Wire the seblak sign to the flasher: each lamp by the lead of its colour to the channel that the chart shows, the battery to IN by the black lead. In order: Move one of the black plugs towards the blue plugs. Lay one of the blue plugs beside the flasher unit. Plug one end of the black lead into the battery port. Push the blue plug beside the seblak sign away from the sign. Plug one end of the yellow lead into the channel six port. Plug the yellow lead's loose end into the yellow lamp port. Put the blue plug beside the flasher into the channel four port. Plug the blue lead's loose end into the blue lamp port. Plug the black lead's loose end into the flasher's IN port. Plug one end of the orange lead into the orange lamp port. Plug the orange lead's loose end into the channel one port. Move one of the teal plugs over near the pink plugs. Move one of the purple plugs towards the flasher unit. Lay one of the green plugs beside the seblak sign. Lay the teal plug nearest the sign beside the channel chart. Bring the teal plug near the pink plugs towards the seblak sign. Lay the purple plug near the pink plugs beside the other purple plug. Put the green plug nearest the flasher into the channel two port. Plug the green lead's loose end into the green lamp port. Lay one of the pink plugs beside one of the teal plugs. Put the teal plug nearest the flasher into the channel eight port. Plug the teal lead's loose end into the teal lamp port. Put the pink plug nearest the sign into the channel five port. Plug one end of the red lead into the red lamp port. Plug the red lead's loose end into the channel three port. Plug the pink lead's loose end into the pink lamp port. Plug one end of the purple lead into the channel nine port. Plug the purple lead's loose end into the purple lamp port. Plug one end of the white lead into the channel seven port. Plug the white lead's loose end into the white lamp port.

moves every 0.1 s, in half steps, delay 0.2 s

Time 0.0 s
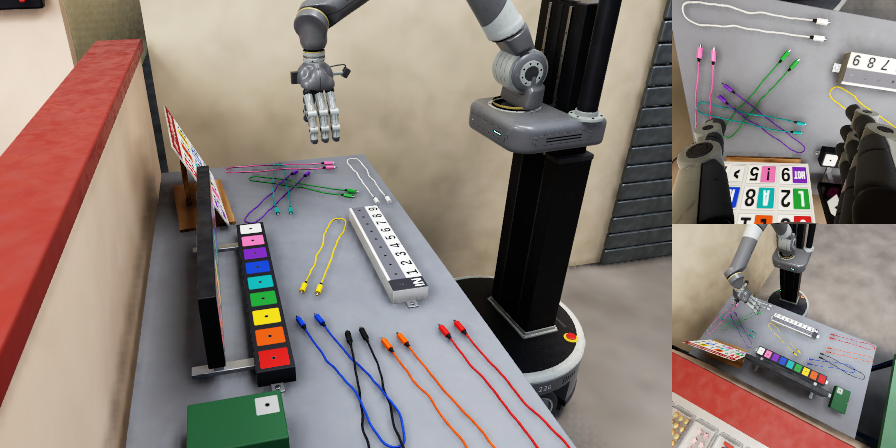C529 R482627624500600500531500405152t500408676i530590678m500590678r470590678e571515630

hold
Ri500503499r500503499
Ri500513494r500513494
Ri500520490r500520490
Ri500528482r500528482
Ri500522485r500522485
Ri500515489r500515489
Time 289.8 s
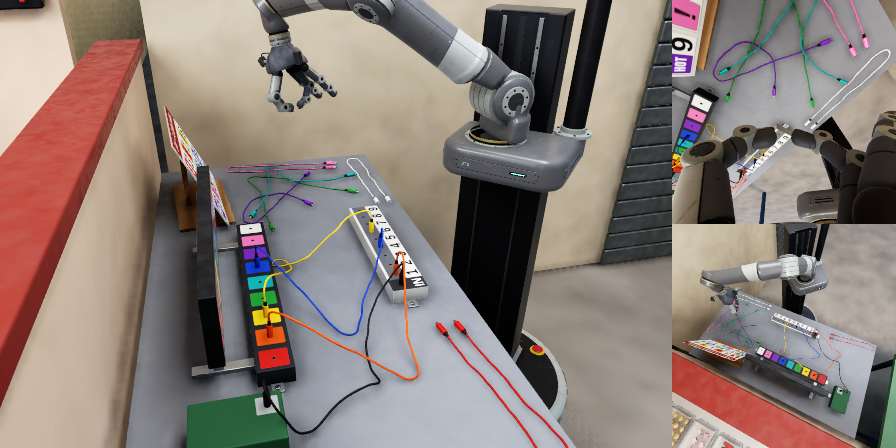C529 R472618631521598494558492581017t500479658i530622659m500519660r470625657e519534560

R561596563510432483500
R561604563508432479500
R563606564507434477500
R562604560505438476500
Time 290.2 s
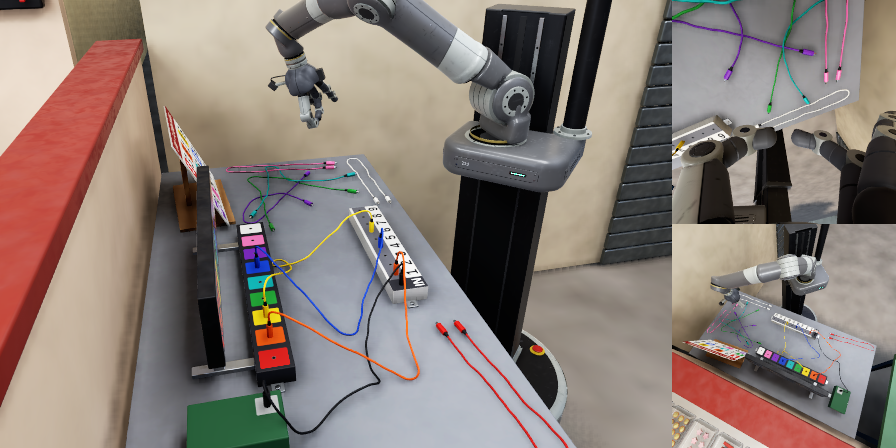C529 R486637646531594513506484599017t500479658i530622659m500519660r470625657e517538561

R554600552505444476500
R539594539503458481500
R527582525502474486500
R515558515501486493500
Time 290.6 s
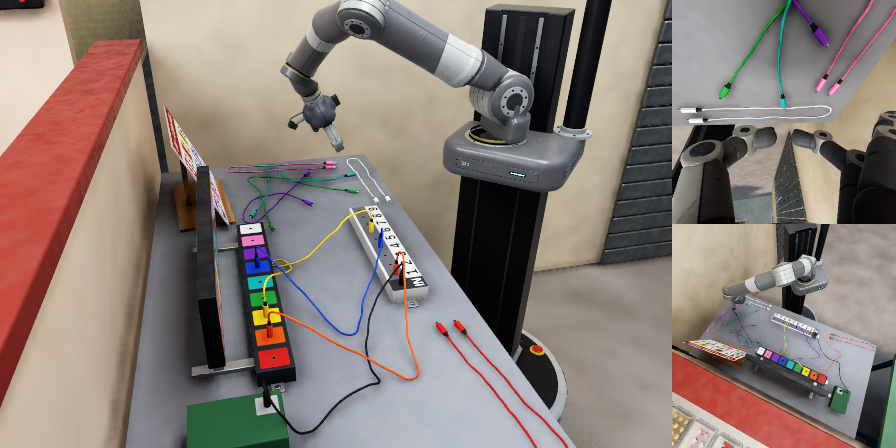C529 R499659658538587530460486591017t500479658i530622659m500519660r470625657e510547564

R506534504502494499500
R503516501
hold
R500500500
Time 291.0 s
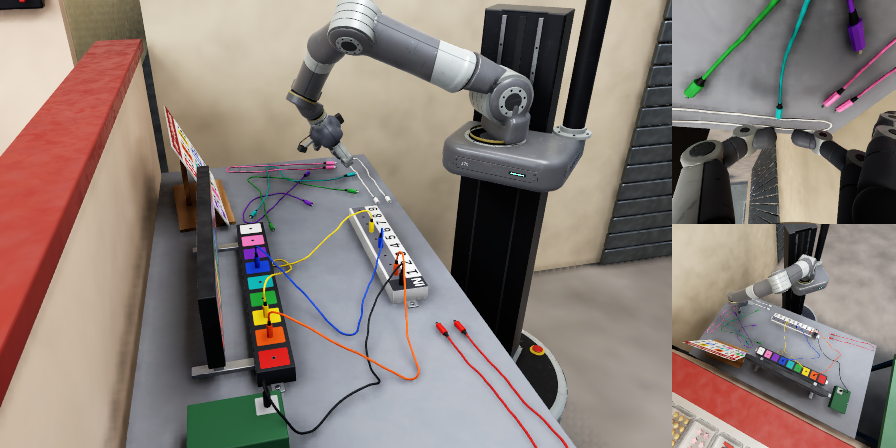C529 R501670661539585534451487587017t500479658i530622659m500519660r470625657e507553565

hold
R503502501t500499500
R515518509497492499500
R529534516493484499500
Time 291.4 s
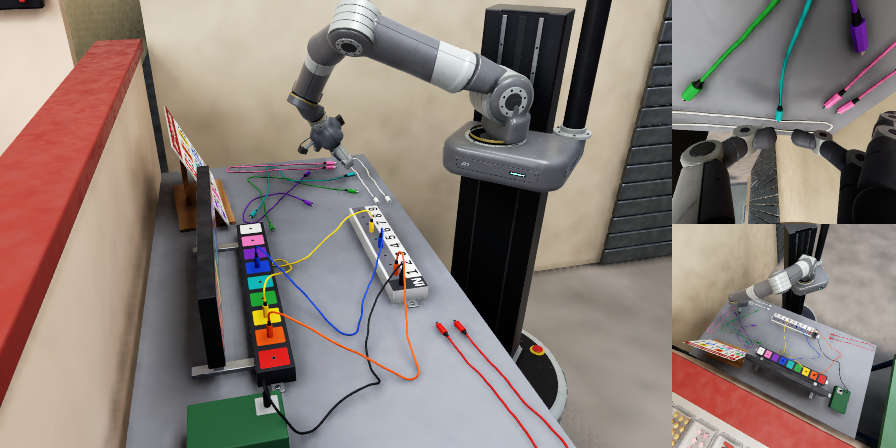C529 R501671661539585535452487587017t500479658i530622659m500519660r470625657e507553565

R533540516494484501500
R528538514496486500500
R514532507
R505522502498498501500
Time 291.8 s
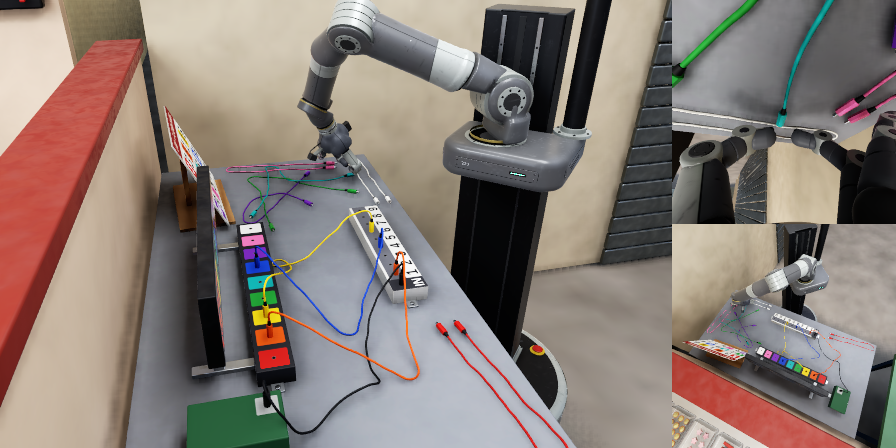C529 R508679664536586535442491581018t500478658i530622659m500519660r470625657e507553570

R499514498
R500510500
hold
hold
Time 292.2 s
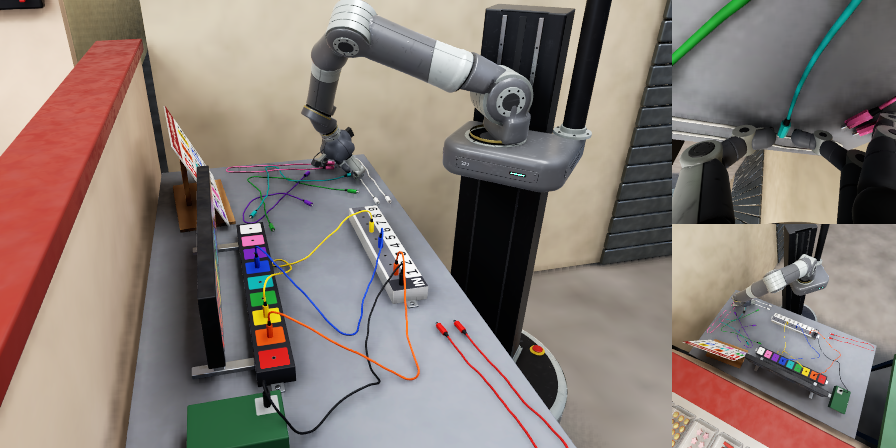C529 R508683665535587535441492580018t500478658i530622659m500519660r470625657e506555572

Ri500503497
Ri500504496
Rt500504500i500503497m500496500
Rt500505500m500495500
hold
Rt500504500i500503497m500495500
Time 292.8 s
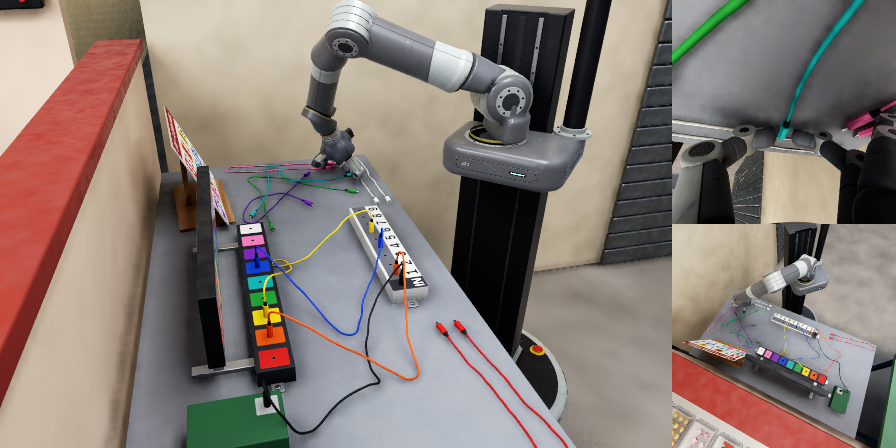C529 R508683665535587535441492580015t500479658i530622660m500518660r470625657e506555572

Rt500503500m500495500
Rt500503500m500495500
Rt500499500m500499500
Rt500506495i500501499m500489493r500496503
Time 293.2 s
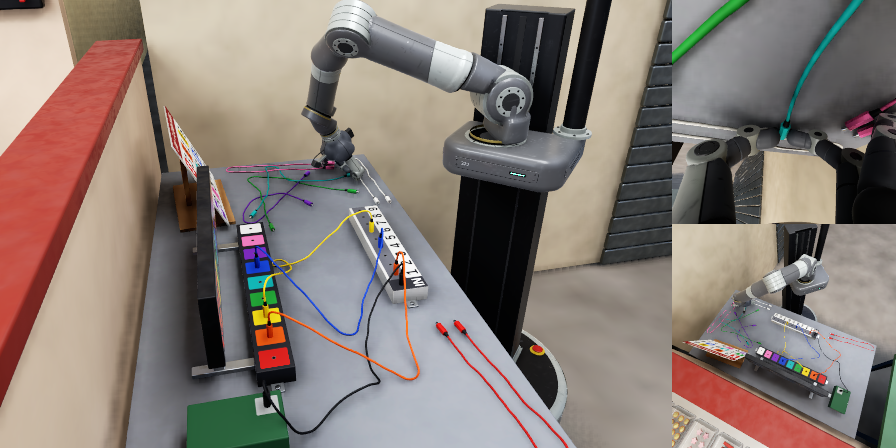C529 R508683665535587535441492580006t500483658i530621660m500512660r470625657e506555572

Rt500513491i500498502m500479485r500493506
Rt500518487i500494505m500472479r500493506
Ri500492506r500492506
R502502499500500500500t500520487i500491507m500471480r500492506
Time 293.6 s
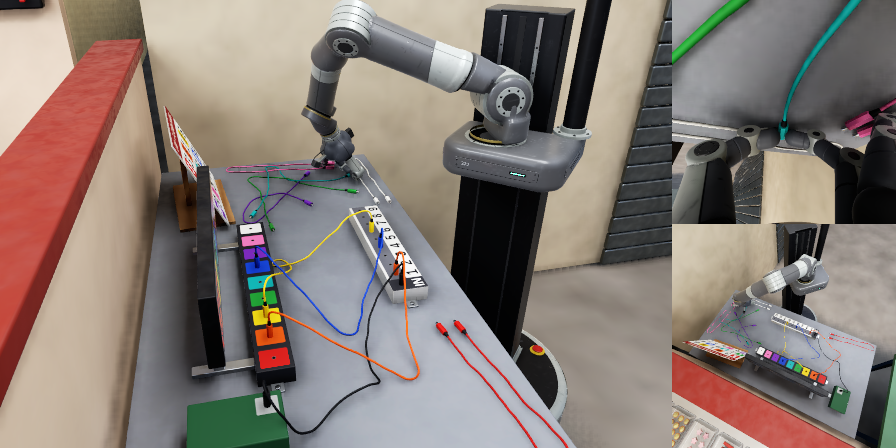C529 R508683665535587535441492580005t500483658i530620661m500511660r470620660e506555572

Ri500491507r500492506
Rr500492505
Rt500520486i500491507m500471479r500492505
Rr500492505
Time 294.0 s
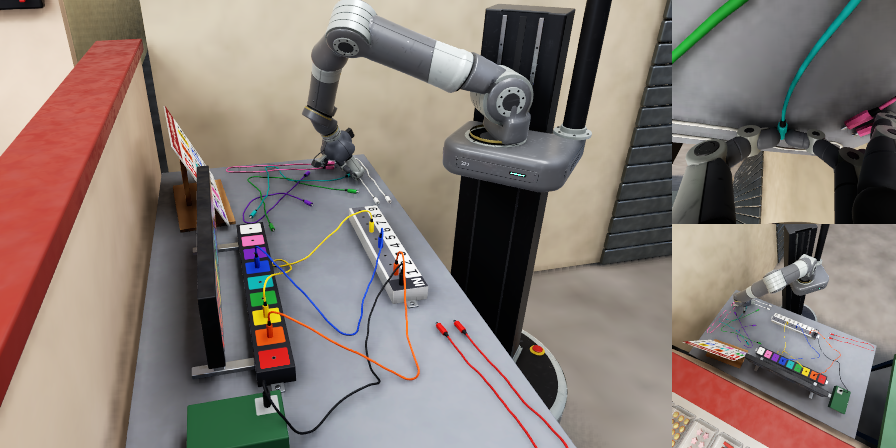C529 R508683665534587536441490580004t500483659i530617664m500511660r470611667e506555572

Rr500492505
Rr500492504
hold
R501502497r500495502
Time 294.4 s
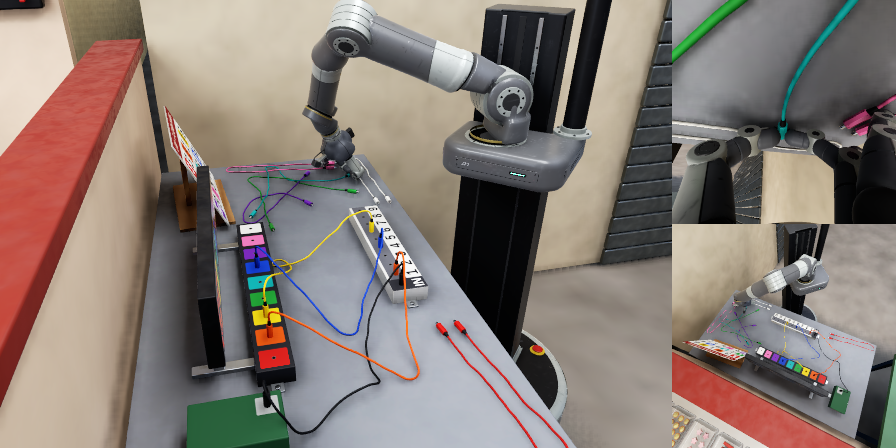C529 R508683665534587536441490580004t500483659i530616665m500511660r470602673e506555572

R501494497r500496502
R502482499
R502460499
R500440500i500497502m500473481
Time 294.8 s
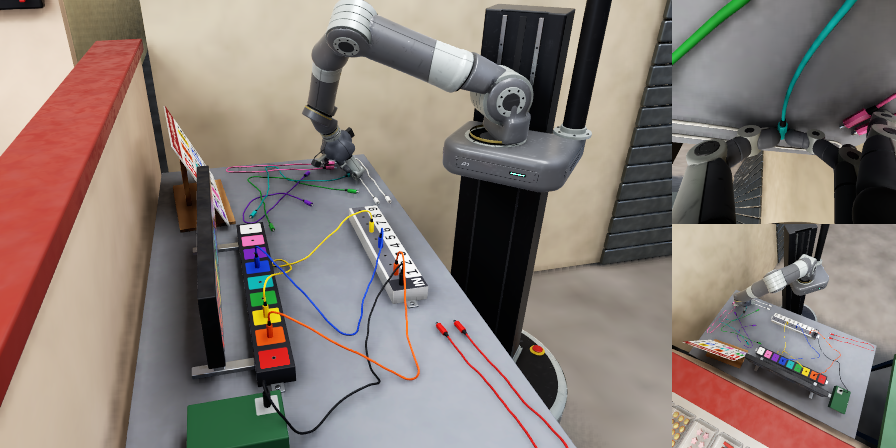C529 R508682664534587536441490580004t500483659i530612667m500511660r470596676e506553571

R498430496498502501500t500516489i500496502m500478485r500496501
R499428494495506504500t500514491i500497502m500480488r500497501
R495442478490518513500t500516489i500497501m500478485r500499500e533448501
R489462461486532524500t500518488i500497502m500475483r500502499
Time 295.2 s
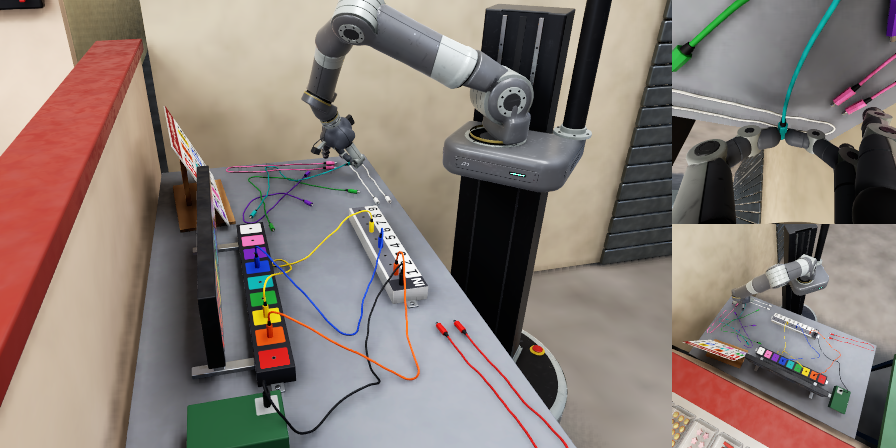C529 R508668664534588534442491581004t500484659i530606671m500511660r470592677e512543569

R483482442481546531500t500520486i500498501m500472480
R480494430480556533500i500497502m500471479
R476498423483560532500t500520485i500499500r500501500
R473500420488564527500i500499500
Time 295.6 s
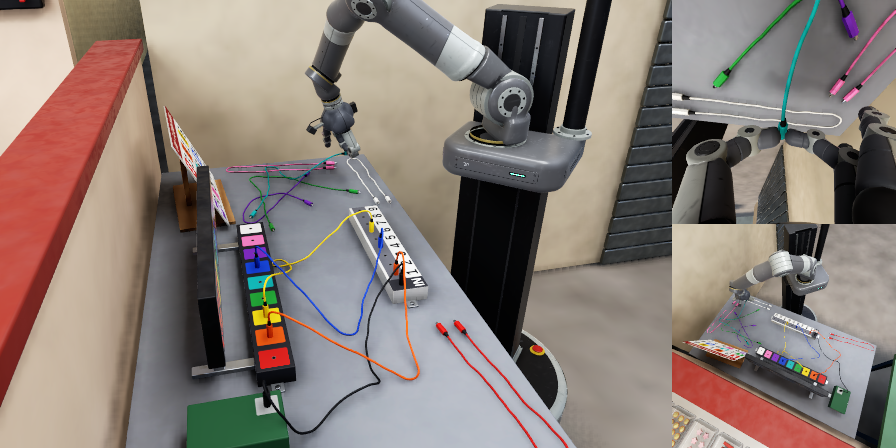C529 R505661653523596516468492595004t500484659i530604673m500511660r470593677e520532572

R469500420492564521500
R464500424496564515500i500497501
R458500427497564508500i500496502
R455502428496562502500
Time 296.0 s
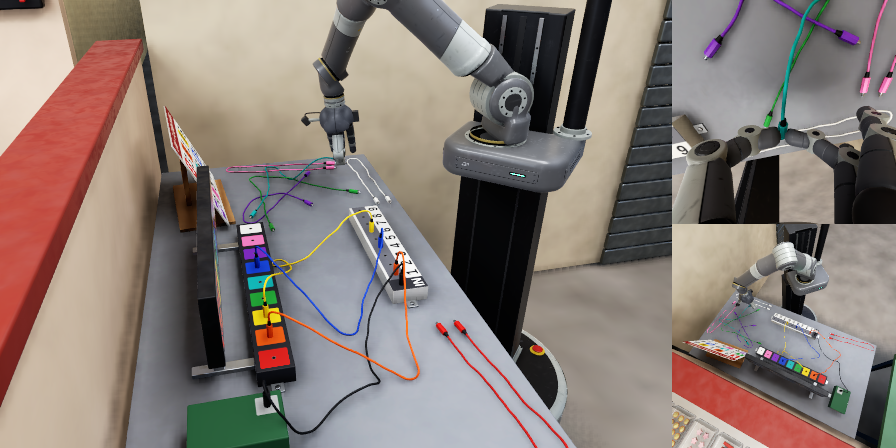C529 R498661636508600502518497598004t500484659i530602673m500511660r470594677e524528565

R448502433496562495500i500495502
R445500437496564491500
R440500439491562484500
R437502443484562479500
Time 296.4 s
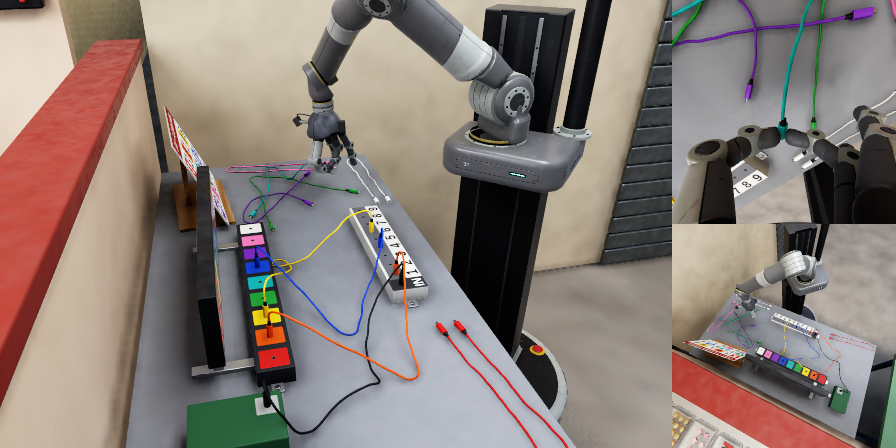C529 R487661620508600496563498578004t500484659i530597675m500511660r470594677e521536551

R432504447475562469500
R432506451469560466500
R442514463470550467500
R457524473475538474500
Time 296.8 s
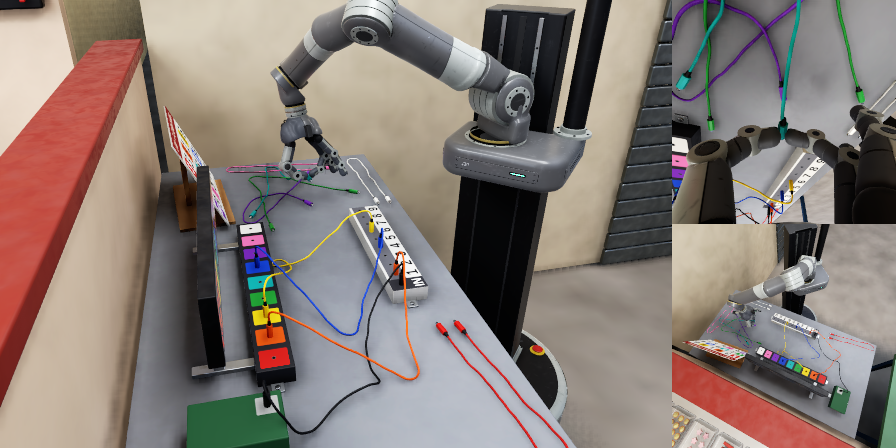C529 R473661606521595476591490540004t500484659i530595676m500511661r470594677e510551556

R475536483482524484500
R488548492488510492500
R497554499
R501556502t500519486i500499500m500473480
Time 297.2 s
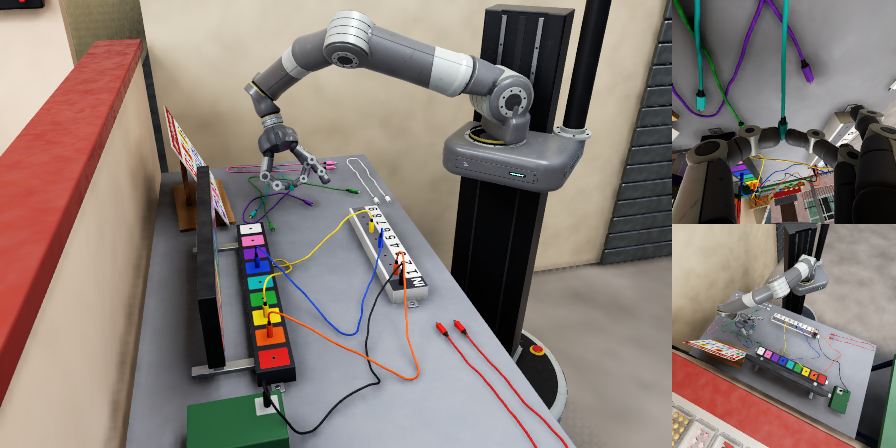C529 R465668600529585456595477519004t500484659i530595676m500511661r470594677e503563567

R500546500
R500536500t500520485m500471479
R501526502t500519486m500473480
R500518500t500516489i500497502m500478485r500497501
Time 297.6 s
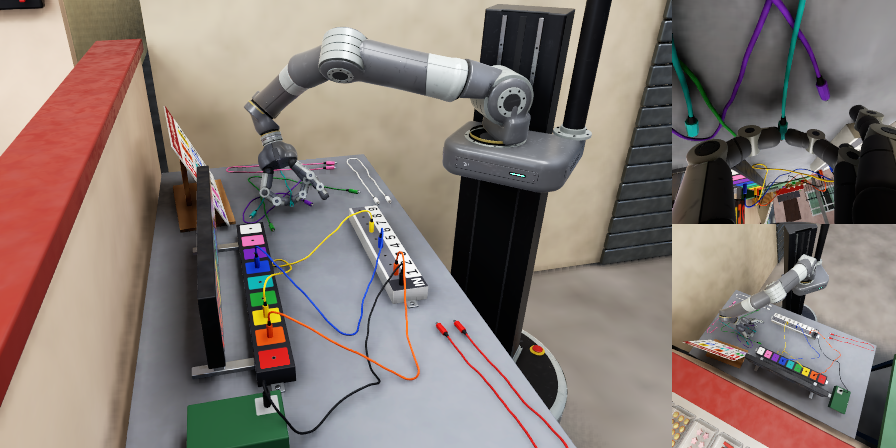C529 R464679600529584455595477519004t500484659i530594676m500511661r470594677e501571568

R500512500t500513491i500494503m500482489r500494502
Rt500510493i500496502m500486492r500496502
R501502502t500511492i500499500m500485491r500500501
Rt500513491i500501500m500482488r500503499
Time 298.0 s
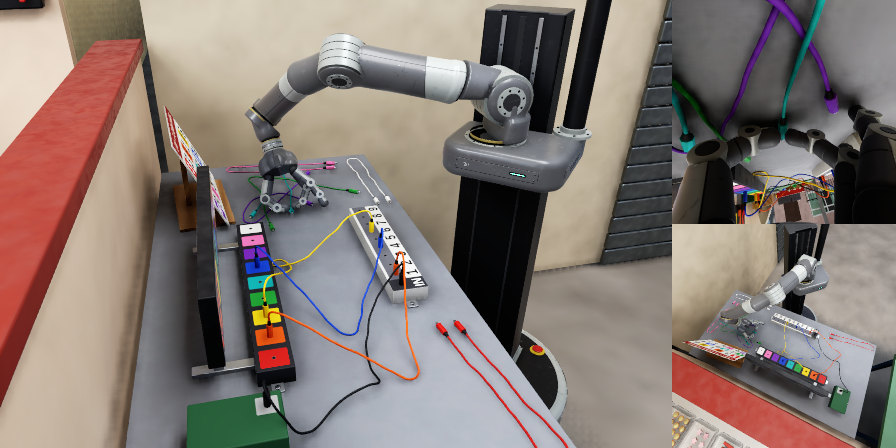C529 R464682600529584455596477519004t500484659i530592677m500511661r470590678e500572569

R500502500t500515490i500501499m500479486r500503498
Rt500517489i500501499m500476484
Rt500515490m500478486
Rt500506496m500491495r500500501
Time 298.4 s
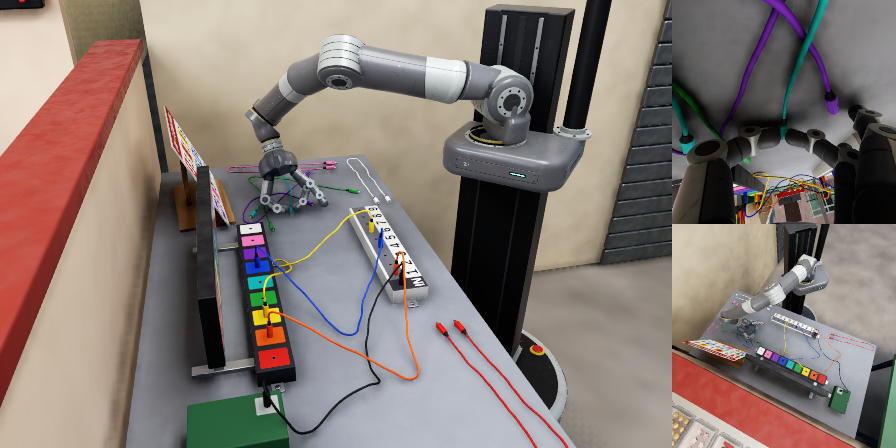C529 R464682600529584455595477519004t500484658i530593677m500511661r470592677e500573568

Rt500499500i500499501m500501500r500499501
Rt500498500m500502500
Rt500496500m500504500
Rt500495500i500499501m500505500
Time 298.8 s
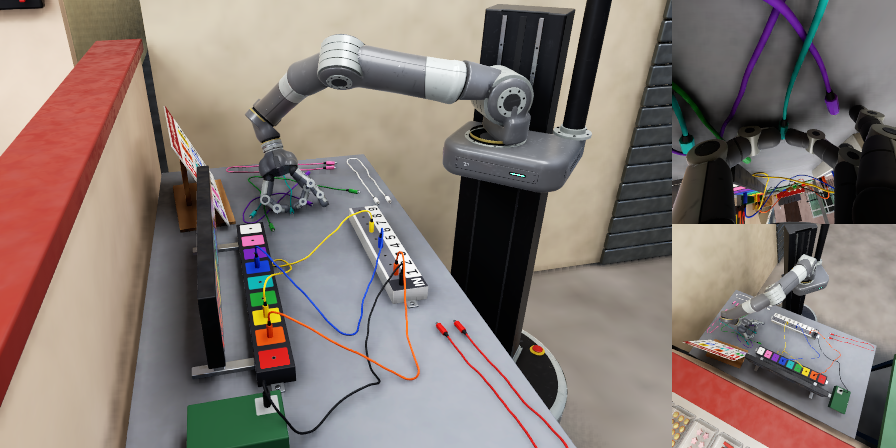C529 R464683600529584455596477519005t500484658i530594676m500512661r470593677e500572568

Rt500492500i500510495m500509500r500515493
Rt500494500i500522488m500507499r500523487
Rt500495500i500524486r500523486
Rt500496500i500520487r500518487
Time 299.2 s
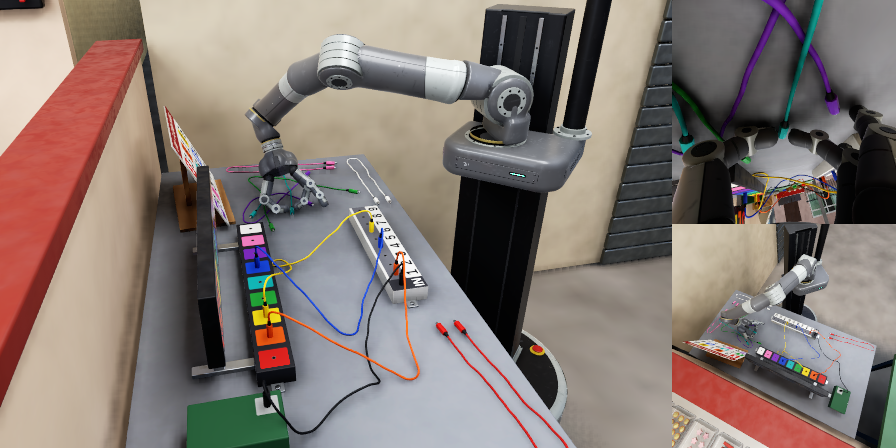C529 R464683600529584455595477519016t500479658i530598675m500518661r470599675e500572569

Rt500497501i500511491r500512491
Rt500497501r500508493
Ri500505496r500504496
R500500500r500502498
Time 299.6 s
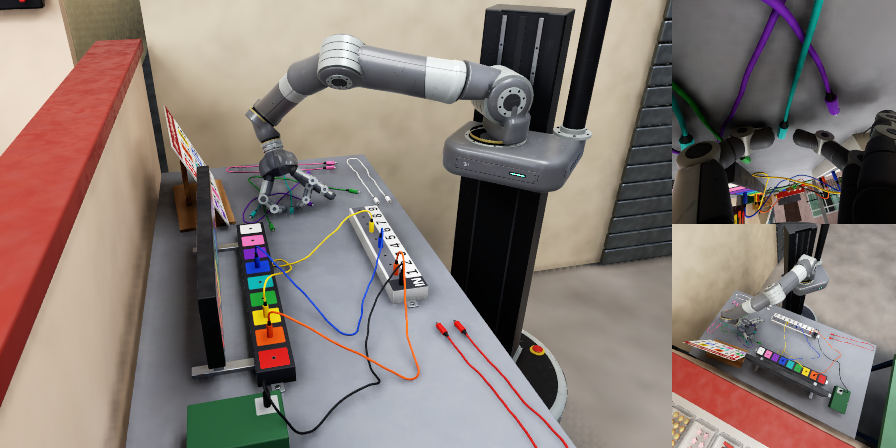C529 R465683600529584455596478519022t500476657i530620661m500521660r470622660e500572569

Ri500505496
R500498500t500499501
R500496500t500499502
R500488500t500501501
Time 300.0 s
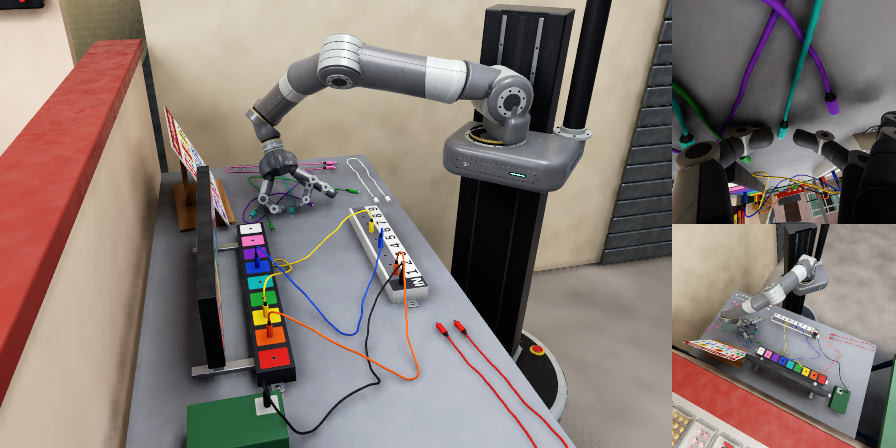C529 R464682600529584455596478519023t500475657i530625657m500521660r470624657e500572569

R502478499t500502500i500502498
R502460499
R500446500
R500462500
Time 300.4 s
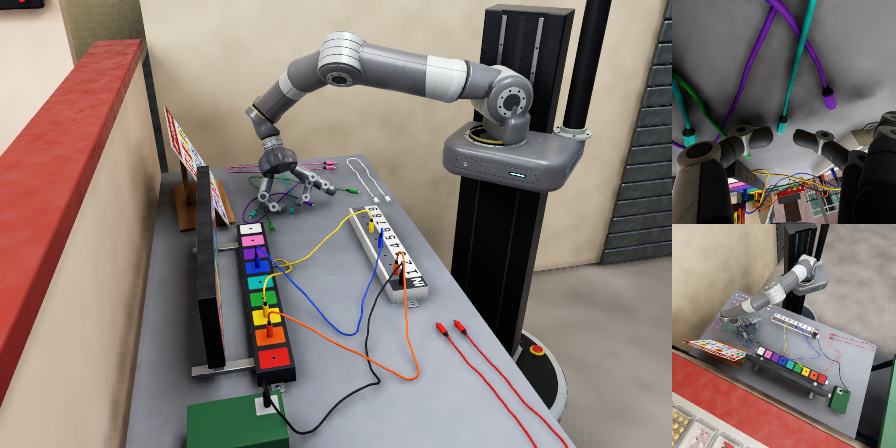C529 R465679600529584455596478519023t500475658i530623659m500521660r470624657e501568568

R500488500
hold
R500500500
Rt500503500i500502498m500497500
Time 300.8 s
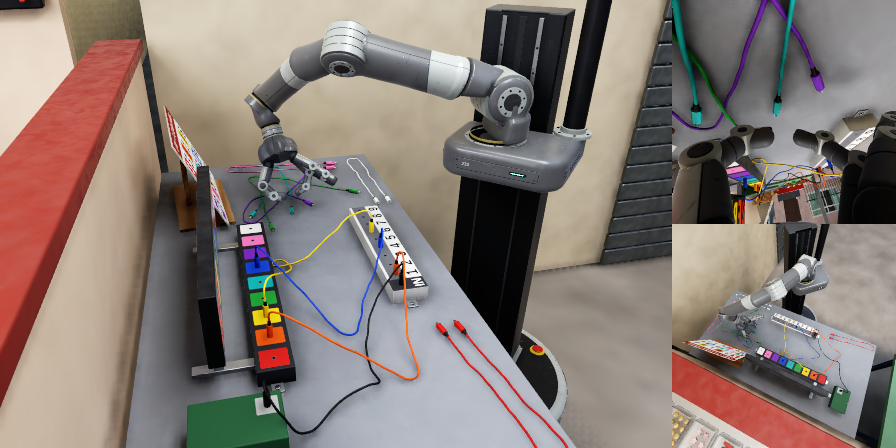C529 R465672600529585455596478519022t500476658i530623659m500521660r470624657e502565568

R499498503501498502500t500504498i500501499m500494497r500498501
R499496507500492504500t500502500i500502498m500498500r500501500
R502492519501480513500t500505498i500501499m500493497r500498502
R504490529505466520500t500501500i500503497m500501501r500502499
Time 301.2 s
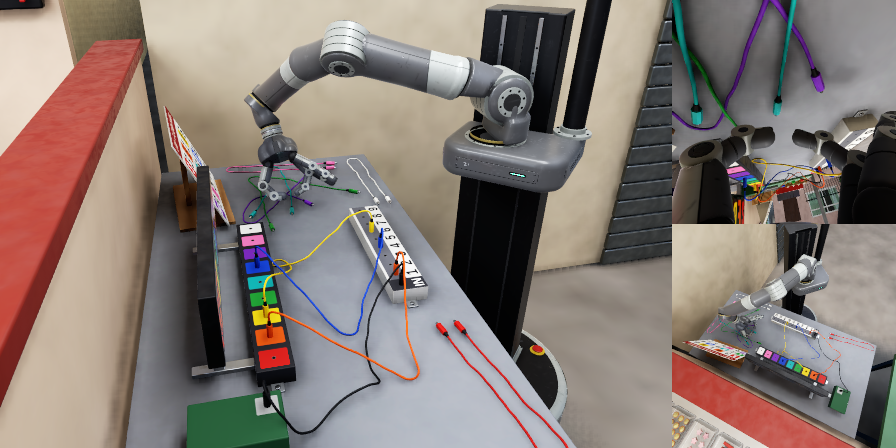C529 R464672601529585455595479521017t500478658i530622659m500518659r470623658e502565568

R505492540506452524500t500503498i500501499m500494498r500498502
R504498549507442525500t500499501i500504496m500503502r500501499
R504500553508438527500
R506498552509436525500
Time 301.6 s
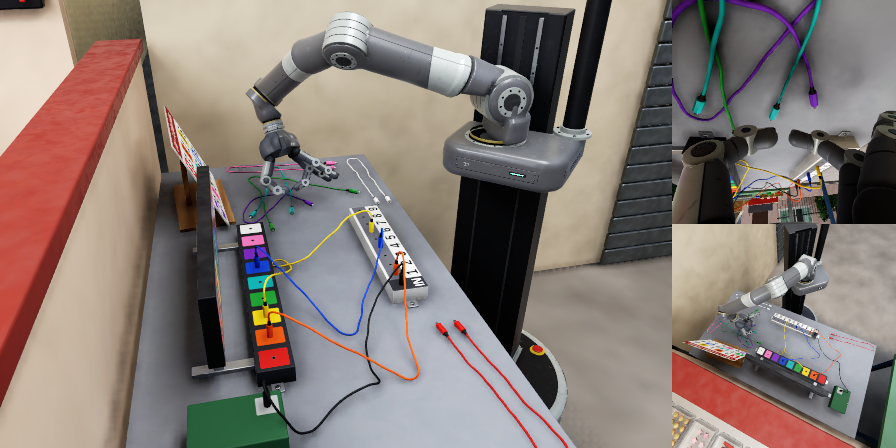C529 R465671609527590466587492548011t500481657i530621660m500515658r470624658e504559568

R505496550512434521500i500505496
R503498551512432517500i500503497
R503500551511432515500i500503497
R506500552512432512500i500501499
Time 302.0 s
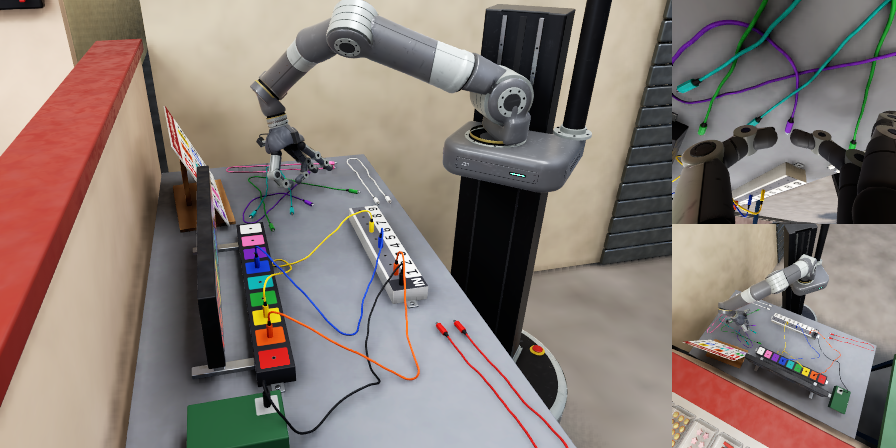C529 R466671621522596485553501585015t500480658i530623658m500518660r470625657e507552568

R506498552514432507500
R506498552515432504500
R506500552515432500500
R504500553516432497500
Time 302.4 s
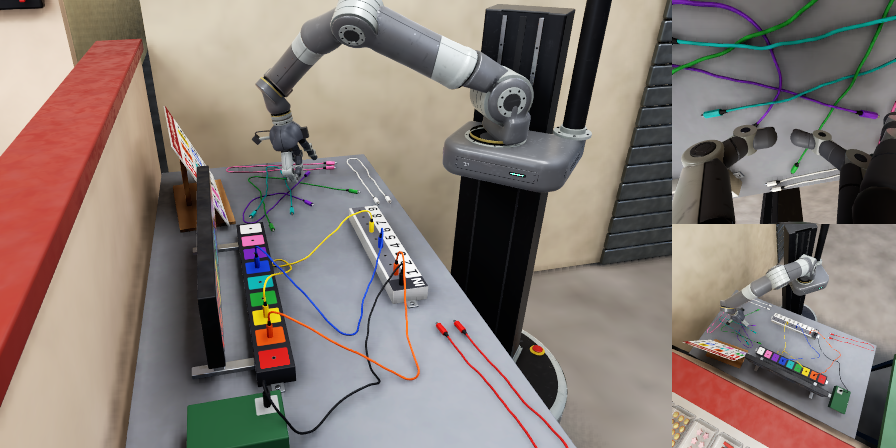C529 R467671633518598504502495600016t500479658i530625657m500518660r470625657e510547569

R504500553517434494500e503494492
R505500550518434492500
R505500550518434487500
R505500550518436486500
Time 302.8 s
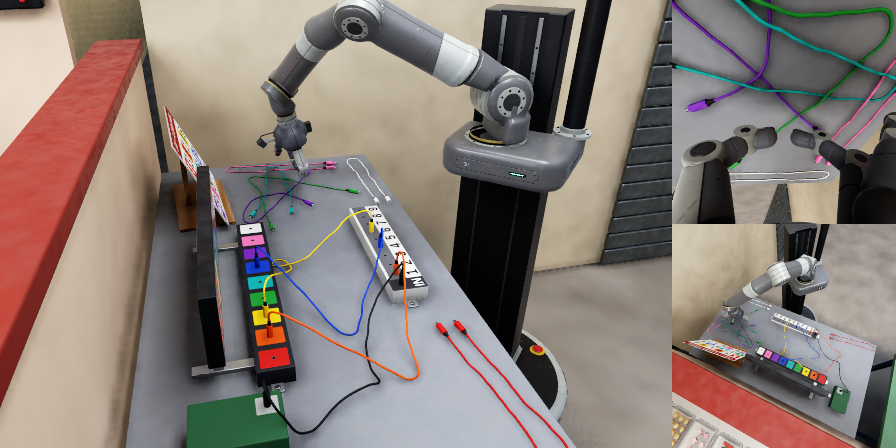C529 R468671645513596524451485586016t500479658i530625657m500518660r470625657e511545569

R506502548517442484500
R504500542517450484500
R504500529514464487500
R503500516509478491500
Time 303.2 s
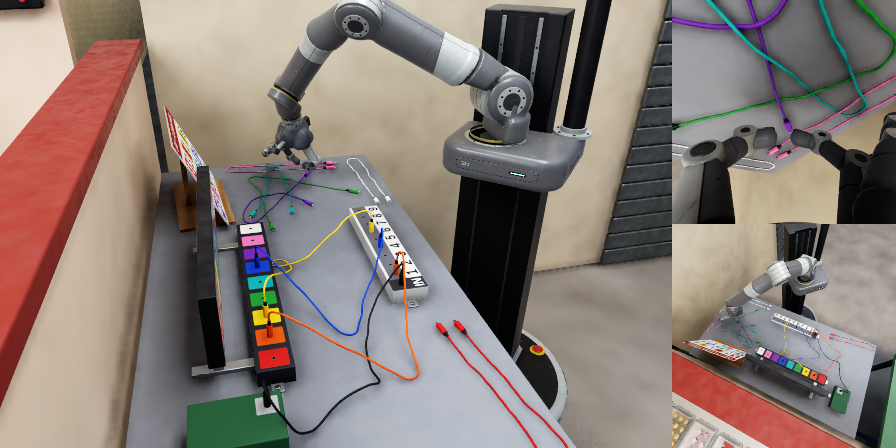C529 R469671657509591541416485551016t500479658i530625657m500518660r470625657e511545569

R501500508
R500500504502498499500
hold
hold
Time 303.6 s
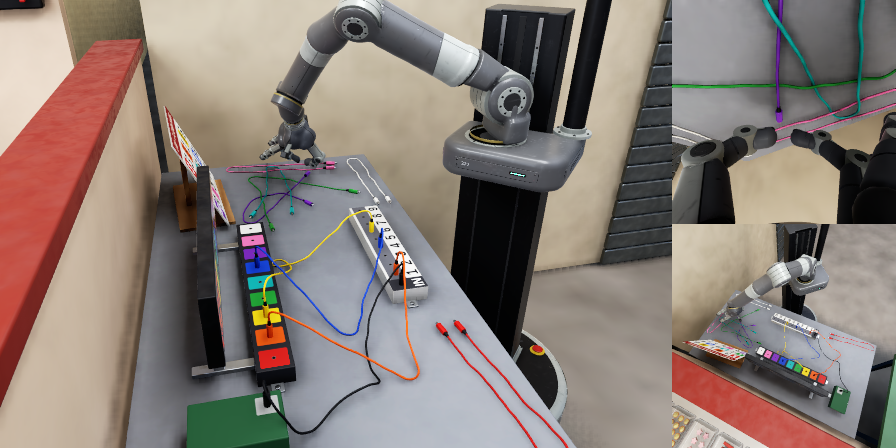C529 R469671660507588547408487538016t500479658i530625657m500518660r470625657e511546568

R507518510500498500500
R513536520502494499500
R512542523502492499500
R510540517503494501500
